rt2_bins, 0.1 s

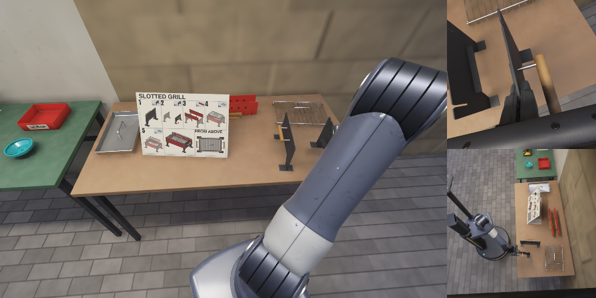R 374 -483 208, 47 -22 -85, -43 -90 -1, 2. Base. Camera 14 123 785, 61 -23 -75, -36 -93 0

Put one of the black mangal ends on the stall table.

0 125 120 121 129 128 134 254 128 128 128
